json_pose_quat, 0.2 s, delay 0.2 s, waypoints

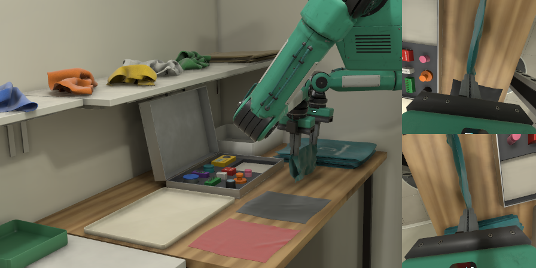R 361 -344 121, 8 8 -99, 100 -4 7, 2. L 365 -174 123, 9 -8 -99, -100 2 -9, 2. Base. Camera -279 1518 585, 50 -84 -21, -87 -50 -4
{"right": {"position": [0.361, -0.344, 0.121], "rotation": [0.001, -0.718, -0.694, -0.054], "gripper": 0.002}, "left": {"position": [0.365, -0.174, 0.123], "rotation": [0.005, -0.696, 0.715, -0.058], "gripper": 0.002}, "base": [0.000, 0.000, 0.000]}

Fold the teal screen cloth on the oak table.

{"right": {"position": [0.377, -0.346, 0.137], "rotation": [-0.008, -0.717, -0.694, -0.062], "gripper": 0.000}, "left": {"position": [0.382, -0.175, 0.138], "rotation": [0.014, -0.696, 0.715, -0.065], "gripper": 0.000}}
